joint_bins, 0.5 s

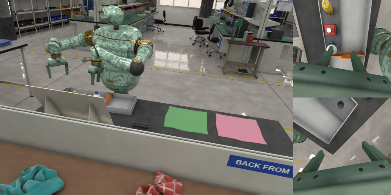R joints 67 55 -52 122 134 -139 44, 415 -259 968, -1 0 -100, 94 -35 -1, 110. L joints 90 23 -80 120 122 -115 47, 372 31 972, 2 -10 -100, -100 -5 -1, 51. Torso joints 299. Base. Camera 1395 884 1531, -81 -37 -45, -45 89 7

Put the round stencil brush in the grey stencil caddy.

128 128 128 128 128 128 128 255 120 207 147 146 125 141 129 124 128 128 128 128
